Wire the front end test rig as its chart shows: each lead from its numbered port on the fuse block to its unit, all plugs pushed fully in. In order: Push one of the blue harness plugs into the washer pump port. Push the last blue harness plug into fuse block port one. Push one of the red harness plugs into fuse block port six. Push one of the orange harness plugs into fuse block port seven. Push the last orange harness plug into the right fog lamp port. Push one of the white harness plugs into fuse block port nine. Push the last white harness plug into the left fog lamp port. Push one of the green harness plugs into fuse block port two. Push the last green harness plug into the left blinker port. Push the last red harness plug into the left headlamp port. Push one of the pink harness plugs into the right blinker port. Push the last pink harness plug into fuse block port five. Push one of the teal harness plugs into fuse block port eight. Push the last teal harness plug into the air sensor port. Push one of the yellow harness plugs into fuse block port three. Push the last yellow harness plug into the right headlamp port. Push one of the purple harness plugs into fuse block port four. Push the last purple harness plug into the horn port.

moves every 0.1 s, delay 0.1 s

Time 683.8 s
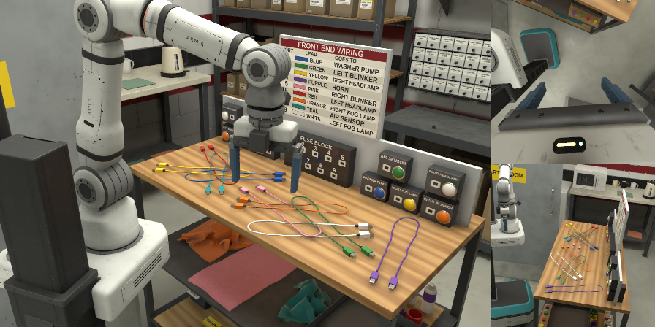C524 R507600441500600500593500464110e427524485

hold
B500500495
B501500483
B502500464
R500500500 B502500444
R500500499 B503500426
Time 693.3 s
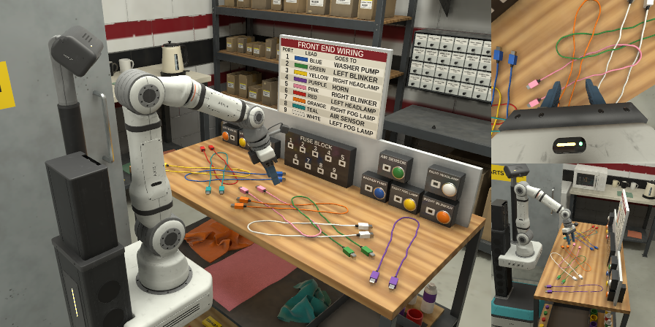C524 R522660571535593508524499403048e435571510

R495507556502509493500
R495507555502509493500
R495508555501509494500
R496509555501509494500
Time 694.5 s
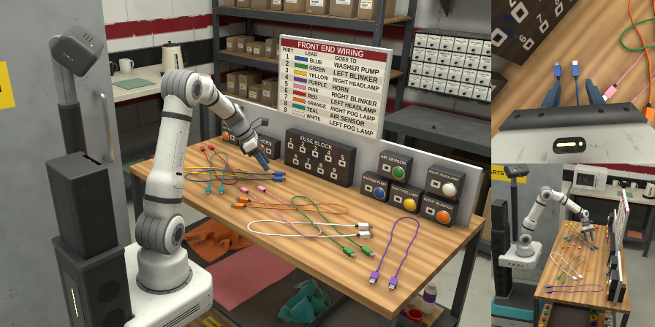C524 R520672622555584497496500400048e455578549

hold
R508507497500500500478
R517514495
R523520494
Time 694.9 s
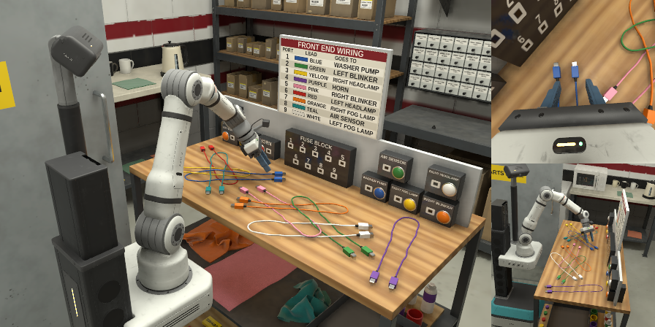C524 R522674621555584498496500400048e455579550

R522522494500501500500
R517519496
R511514498
R505507499
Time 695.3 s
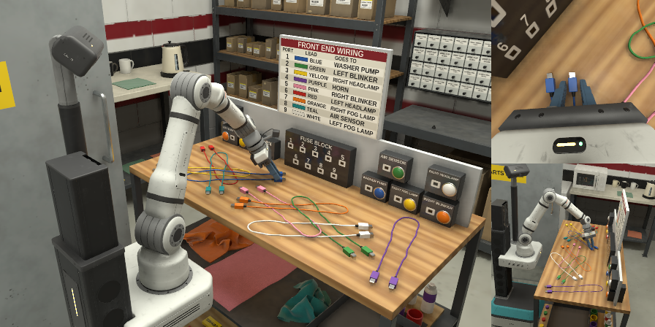C524 R531682619555584497495500400026e461581554

hold
hold
R500500500500500500474
hold
hold
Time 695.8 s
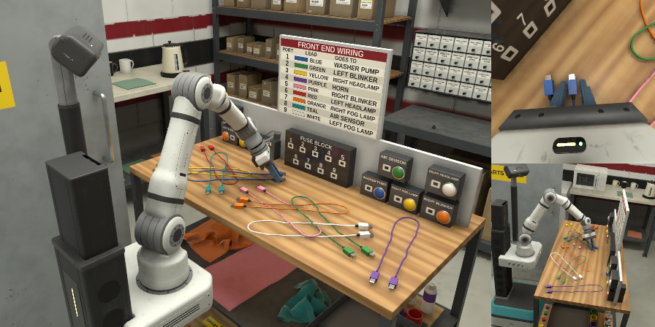C524 R531684619555584497495500400026e462582555

hold
hold
hold
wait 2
R498488500500499500500
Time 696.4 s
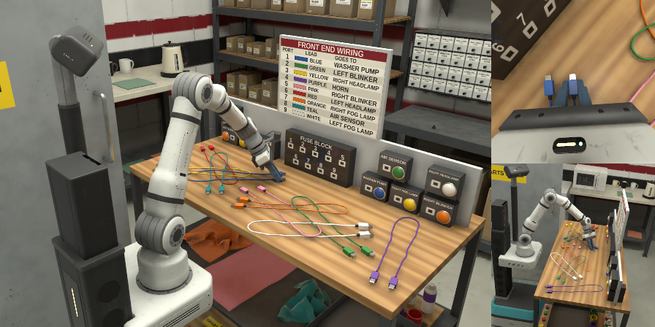C524 R531684619555584497495500400017e462582555

R498477498500498500500
R506468489500494500500
R518468480500490500500
R531477472500487500500
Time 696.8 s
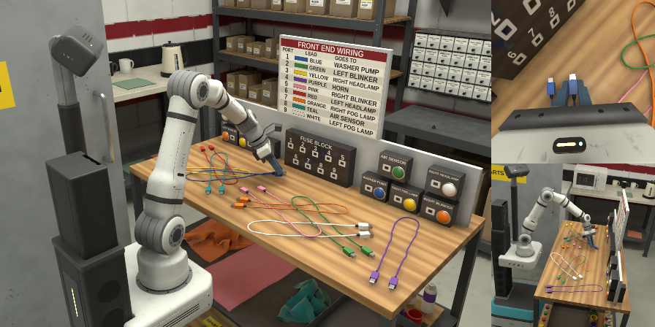C524 R533674616555584500501500400017e460579549

R539490469500485500500
R543498467500484499500
R543499467500484499500
R538498470500485499500
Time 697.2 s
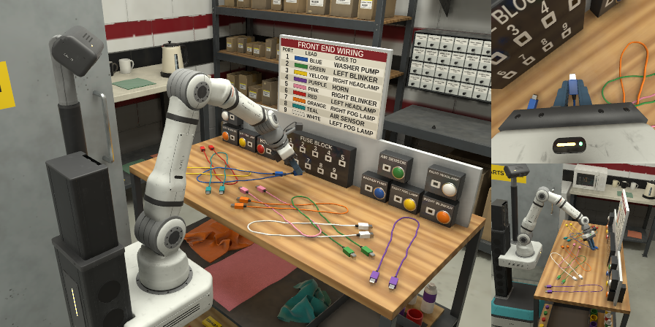C524 R549670603553584513523500403017e461576539

R533499475500487499500
R523499482500491499500
R516499487499494499500
R517500487499493500500
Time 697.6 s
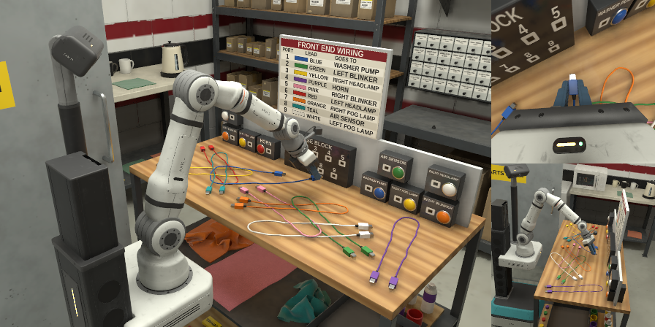C524 R562670594551583522539500408017e466576534

R521500484500491500500
R522500484500492500500
R519500485500492500500
R522500483500491500500
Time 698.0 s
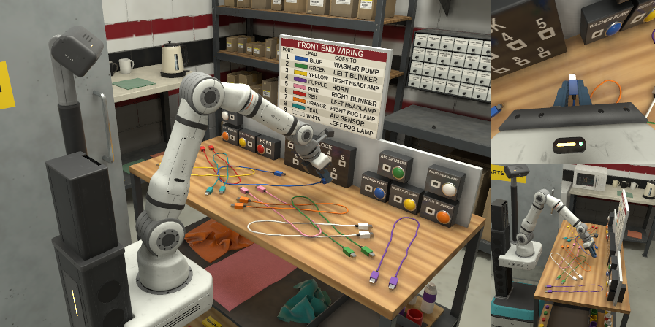C524 R570670588548583527549500413017e470577532

R525500480500490499500
R522500483500491499500
R519500487500493499500
R526503488500492500500
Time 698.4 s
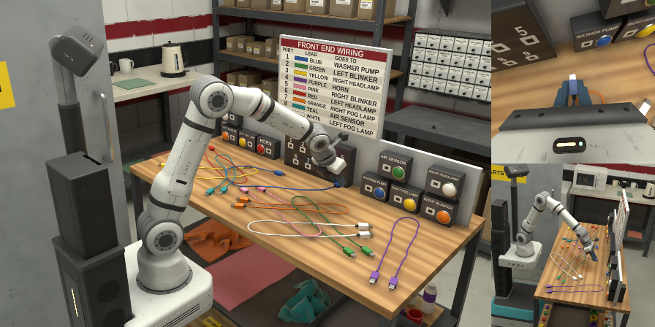C524 R579670581545583533560500420017e476579530

R535508488500490500500
R538513495500491500500
R533515504500494499500
R523513510500497499500
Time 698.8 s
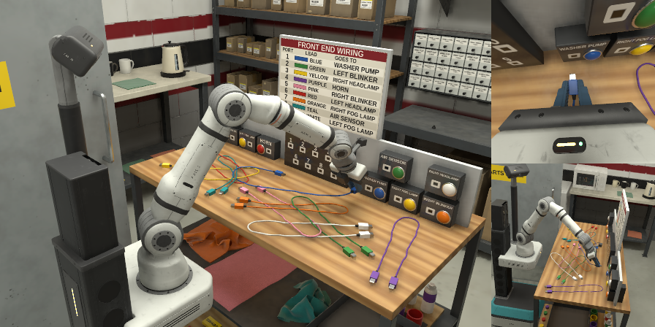C524 R593673578540583538569500428017e488585530

R515510509
R506505505
R502501502
hold
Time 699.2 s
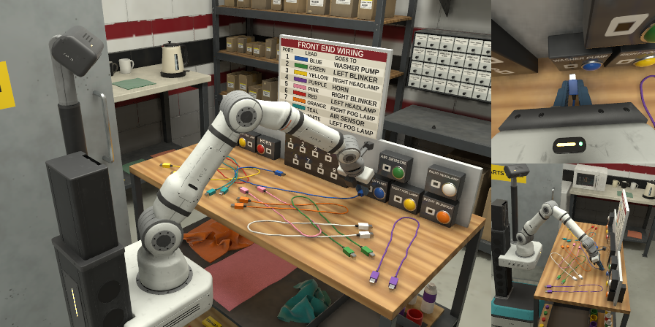C524 R599677581540583539570500429017e496590532

R500499500500499500500
hold
hold
hold
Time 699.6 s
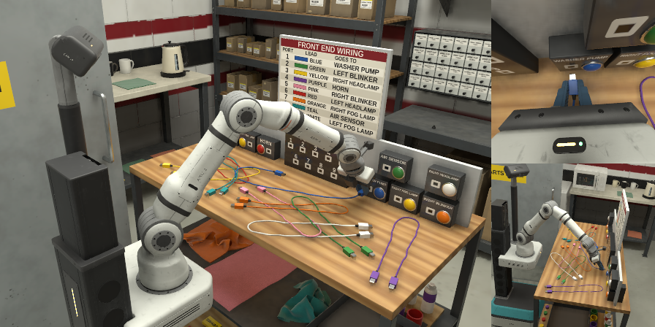C524 R599677582539583539571500430017e496590532

R500500500
R501500502
R503500504
R503500505
R503500505
R504500505499500500500
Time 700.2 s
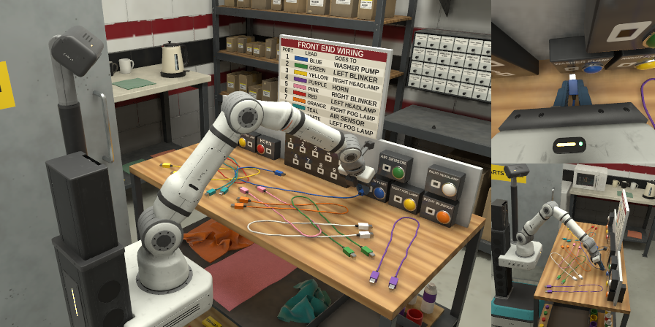C524 R600677583539583539571500429017e497591533

R504500504
R504500504
R504499504
R504500504
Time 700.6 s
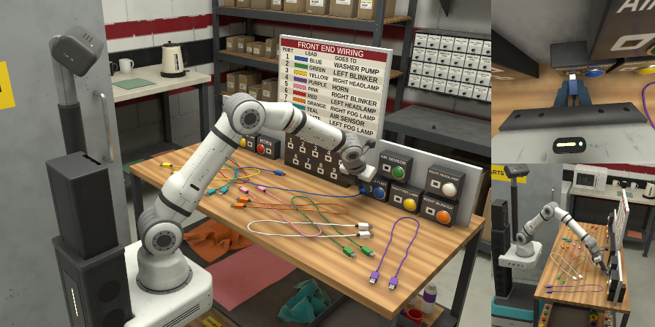C524 R601677585539583539571499429017e498592534

R504501505
R505501506
R505501507
R506501507
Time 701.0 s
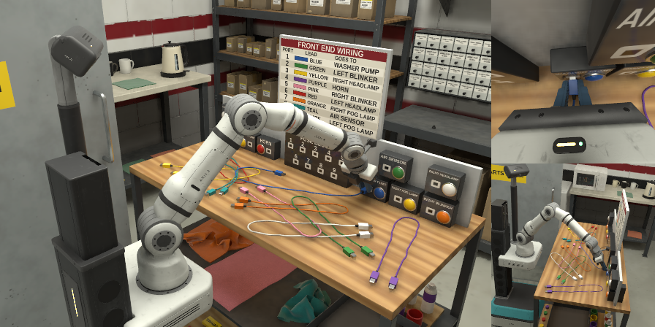C524 R603677586539584538571499429017e499593535

R507501508
R507501509
R507501508
R501501501500500500500
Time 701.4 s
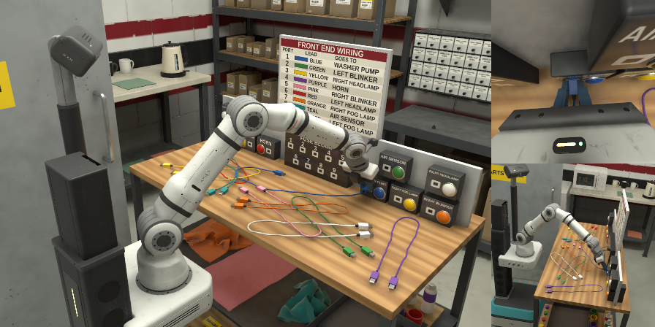C524 R604677587539584538571499429017e500595536

R501501502501500499500
hold
R501501502
hold
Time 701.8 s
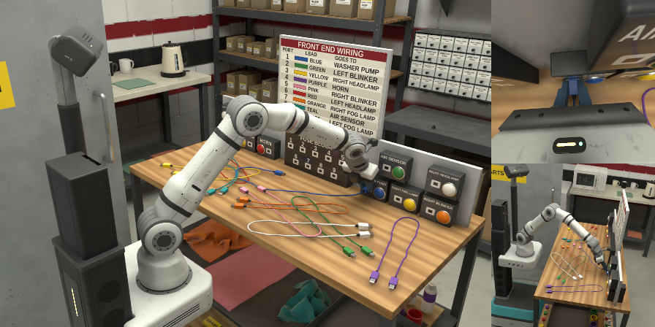C524 R604677587539584538571499429017e500594536

hold
R500501502
R499501501501500499500
hold
R499501501501499500500
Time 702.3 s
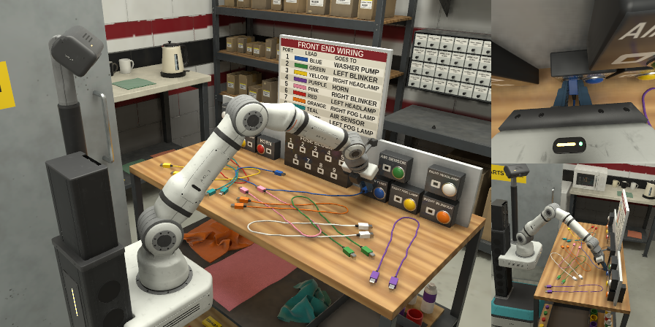C524 R604677587540583538570499429017e500594536

hold
hold
hold
R501501503
R503501504
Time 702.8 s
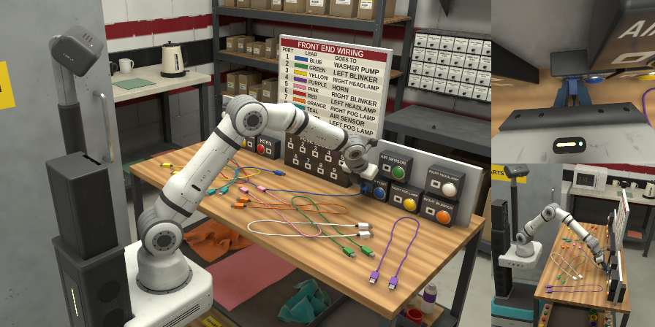C524 R604677587540583539571499429017e500594536

R504501506
R505501507
R500501501500500500500
R500501501501500499500
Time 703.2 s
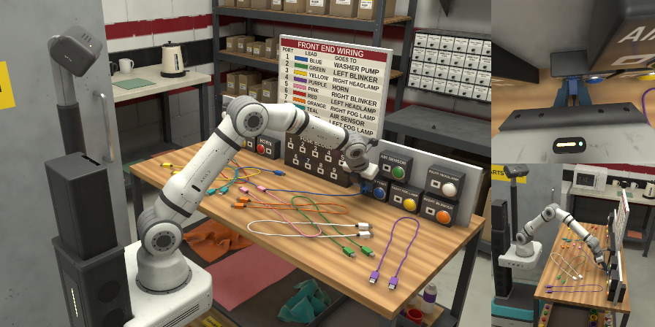C524 R604677587538584538571499429017e500595536

hold
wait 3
R500500500
hold
hold
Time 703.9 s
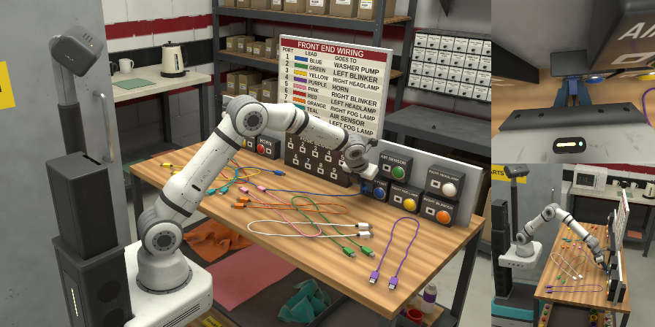C524 R604677587539584538571499429017e500594536

hold
R500500500500500500512
hold
hold
hold
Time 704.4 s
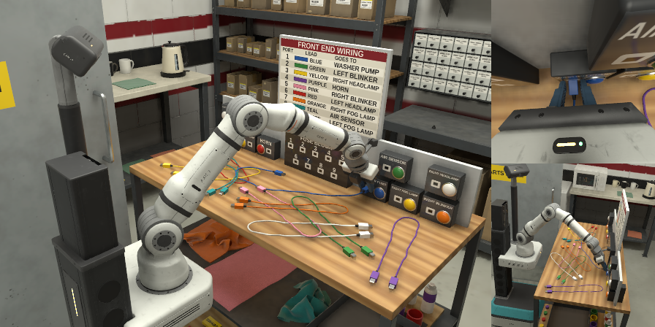C524 R604677587539584538571499429028e500594536

R500498499
R496491497
R490481495501501500500
R480471495501504500500
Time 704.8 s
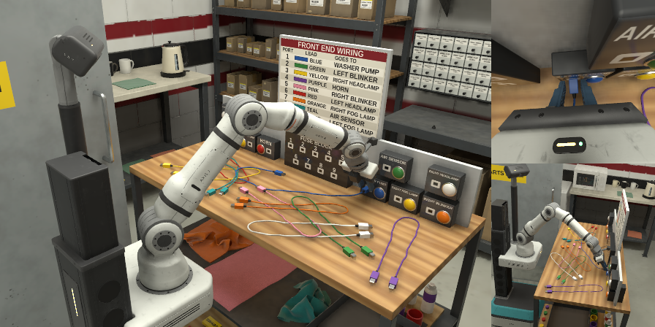C524 R603675586539584538571499429029e499593535

R472467498500507500500
R465474509499512500500
R462485520500516501500
R462495527500518501500
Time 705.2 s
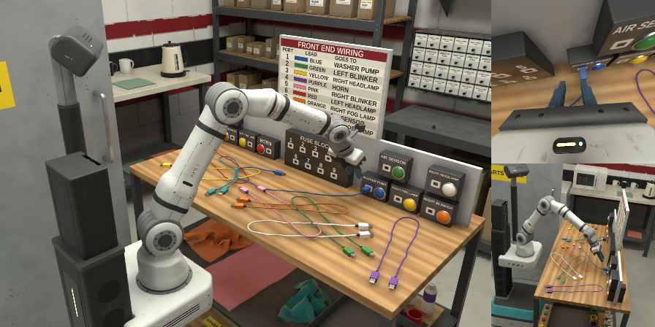C524 R590663587544583533560500420029e486584533

R463499528500519501500
R464501528500519500500
R464501528500519500500
R464501528500519501500
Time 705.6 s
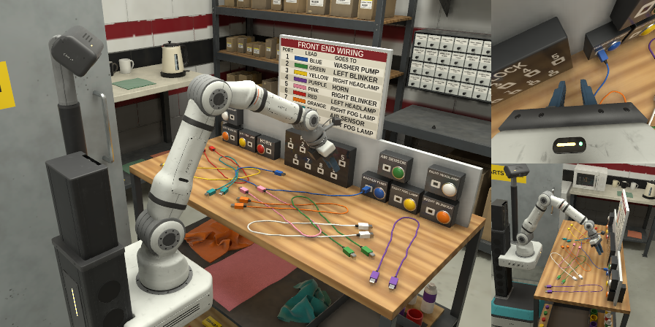C524 R574663599551583520537500407029e475580537

R463501528500519501500
R463501528500519501500
R463501528501519500500
R463502528501519500500
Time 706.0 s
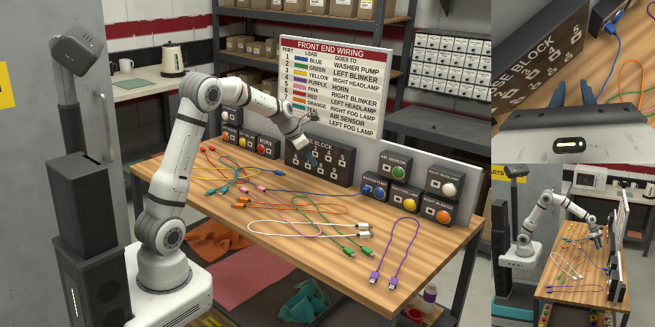C524 R559663611554584505510500400029e469580544

R463502528500519501519
R463502529500519501500
R463502529500518501500
R463503528500518500500
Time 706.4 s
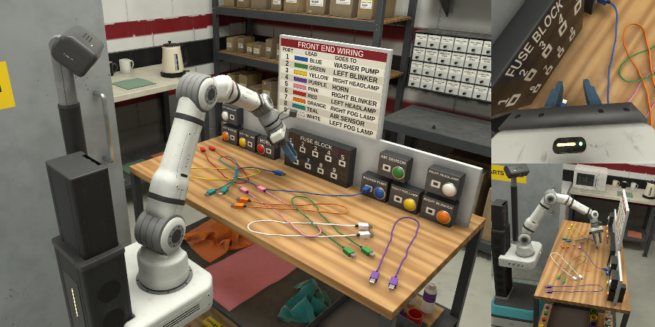C524 R543664623554584490482500402044e465582553

R464506526500518500500
R472515521500516500500
R481523515500512501500
R492523508500507501500
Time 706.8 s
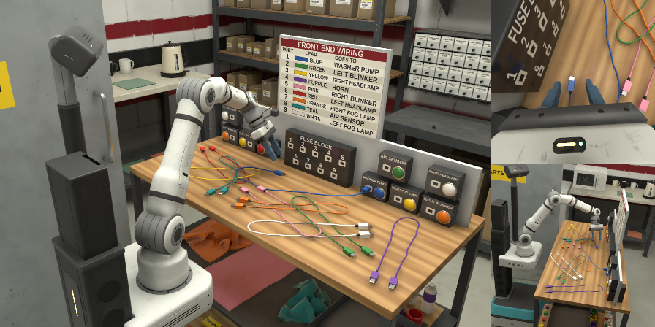C524 R529668632550584478459500409048e463588565

R499518502
R502509499
R501503499501500500500
hold
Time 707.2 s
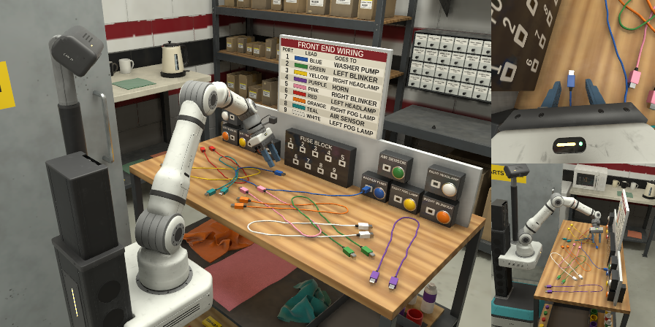C524 R529674634549584476455500411048e464592570

hold
R502504501500503500478
R504509502500507500500
R507515502499508500500
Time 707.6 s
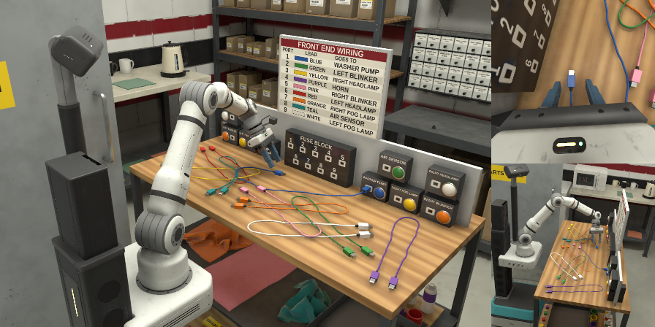C524 R529676634548584475452501412048e464592570

R509518500500507500500
R508516497500505500500
R507512496
R503507497
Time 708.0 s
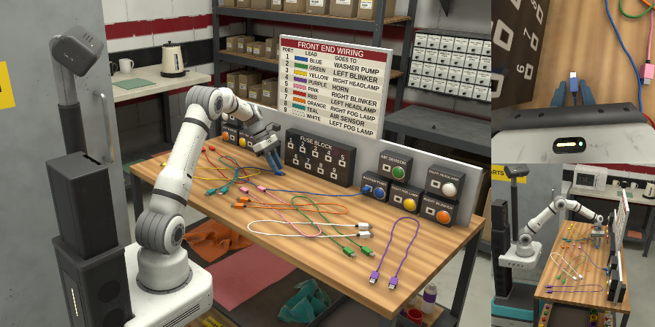C524 R532682633545584470444500417026e468597575

hold
hold
R500499500500500500474
hold
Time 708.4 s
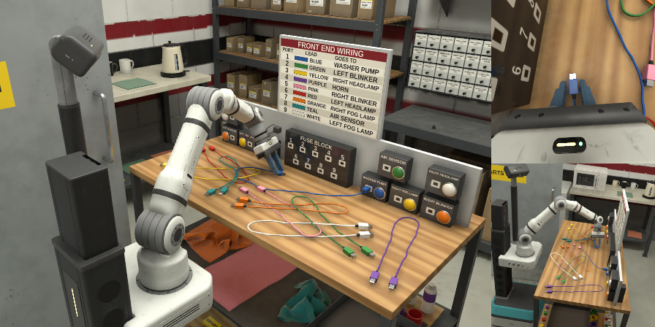C524 R533684633545584470444500417026e469597575

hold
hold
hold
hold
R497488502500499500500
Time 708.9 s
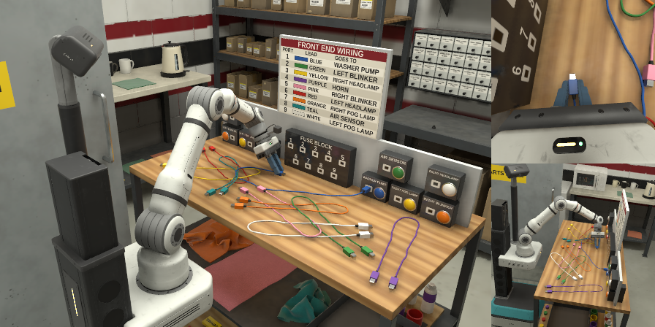C524 R533684633545584470444500417017e469597575

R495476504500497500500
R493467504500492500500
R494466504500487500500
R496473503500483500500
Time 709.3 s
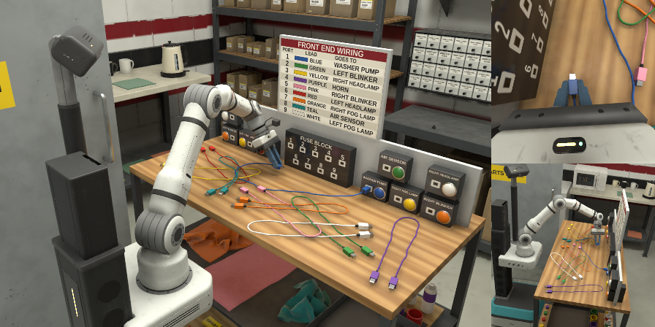C524 R531675634547584472449500414017e466594572

R498484502500481500500
R500492501500480500500
R500494501501480500500
R500494500501481500500
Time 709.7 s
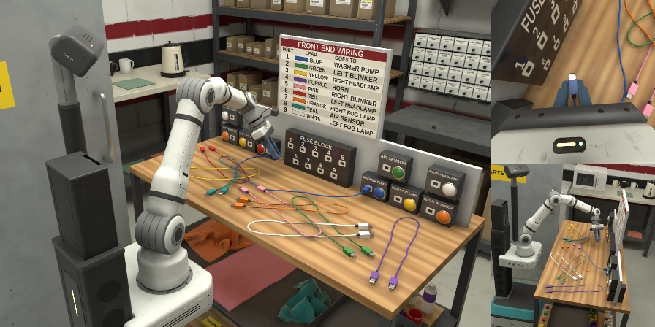C524 R530667635552584486474500403017e462588565

R500494500500481499500
R500494500500481499500
R499494501500480500500
R499494501500480500500
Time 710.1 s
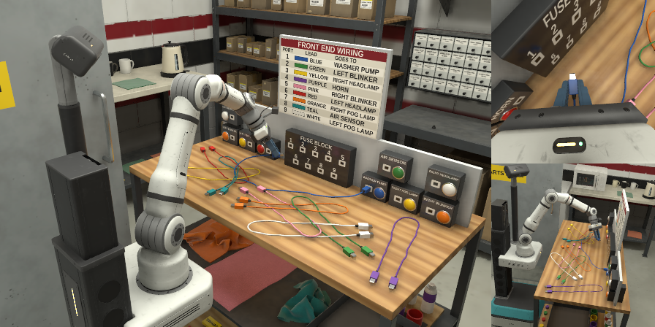C524 R530665635555584502502500400017e460583557

R499495501500481500500
R499495500500481500500
R498494500501480500500
R498494500501480500500
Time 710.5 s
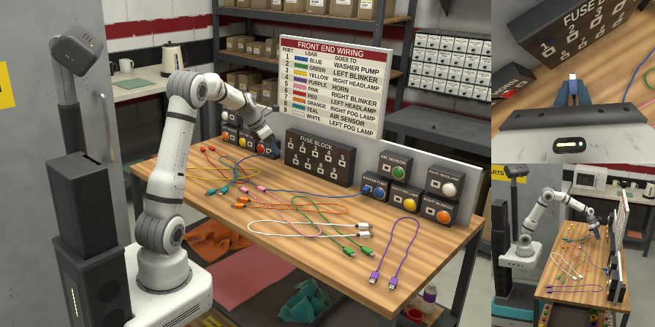C524 R530663636552584517531500405017e458579550

R499494501500481500500
R501496503500482500500
R504498506500482500500
R511501512500484500500
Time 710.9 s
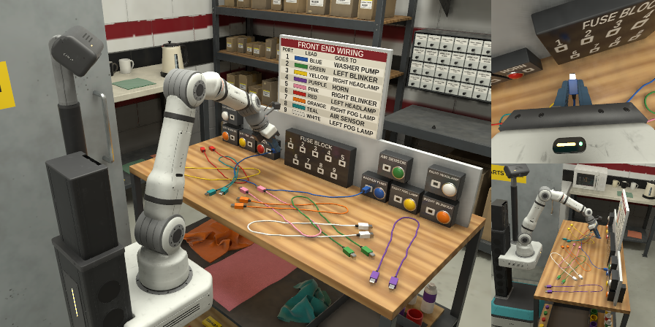C524 R529661637545583531556501417017e458577545

R517504518500487500500
R518506518500493500500
R514505514500497500500
R507503507
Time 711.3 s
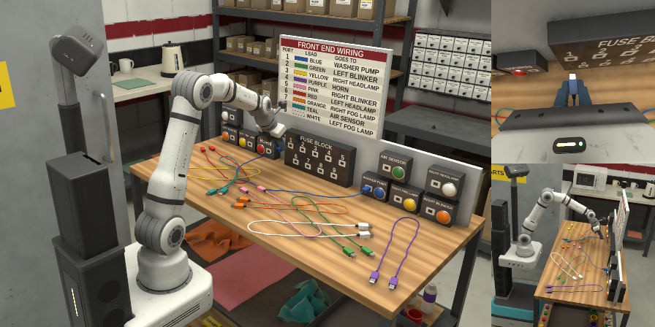C524 R535662643539584539570501429017e463580549

R502501502
hold
hold
hold
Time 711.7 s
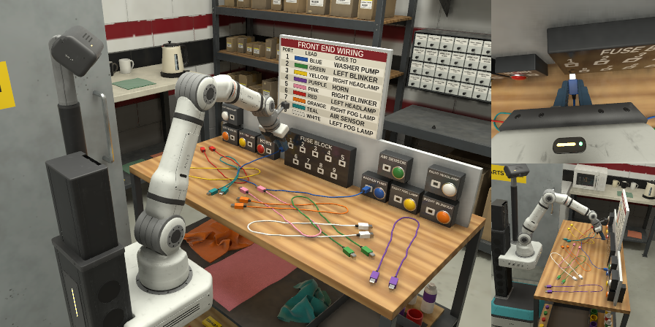C524 R537663645538584539571501429017e465581551

hold
hold
R502499502
R503499503
R504499504
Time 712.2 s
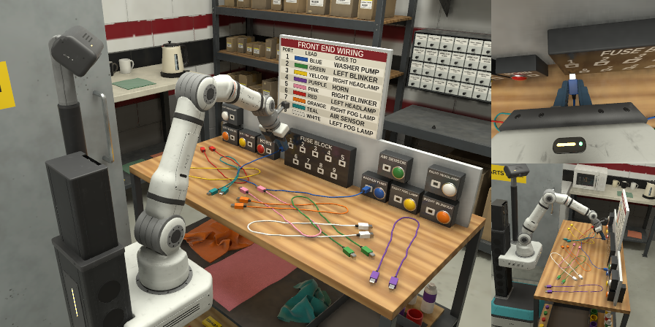C524 R537663645538584539571501429017e465581551

R504499504
R504499504
R504500504499500500500
R504500504
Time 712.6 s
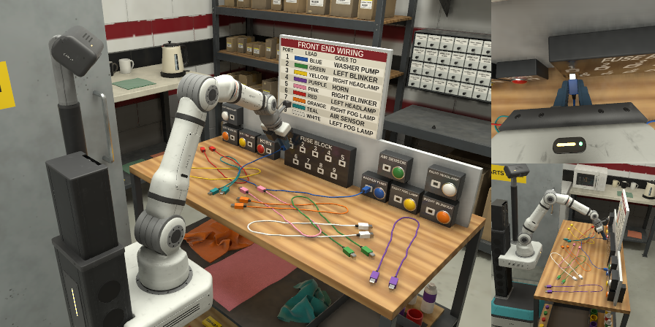C524 R539662647538584539571501429017e466582553

R504499504
R504499504
R504500504
R505499505
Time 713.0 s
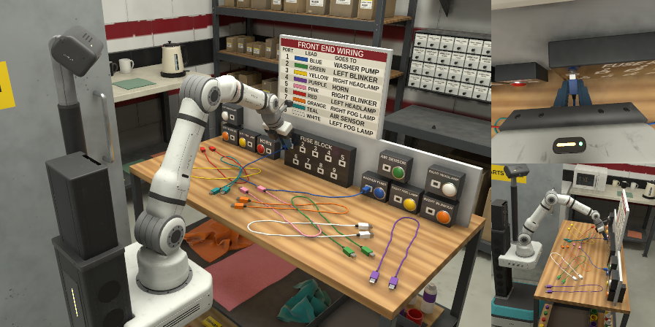C524 R540663648538584538571500429017e467584555

R505499506
R505499506
R506499507
R507499508
